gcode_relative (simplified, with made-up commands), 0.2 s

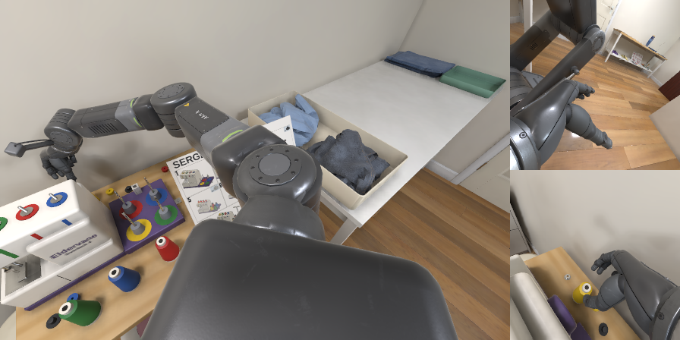R 673 -332 917, 6 27 -96, 97 -23 0, 54, tips 15 12 124, 24 81 125, 6 81 125, -10 40 66, -22 39 60. L -82 334 539, -77 44 -47, 51 86 -3, 96, tips 15 12 123, 21 -106 124, 4 -106 125, -13 -107 122, -28 -104 102. Base. Head -77 49. Camera 16 -77 1419, 13 -64 -75, -98 -22 2

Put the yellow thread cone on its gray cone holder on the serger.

T1 G91 G1 X1.2 Y-0.7 Z-19.2 A0.3 B-0.2 C-1.8 S53.6
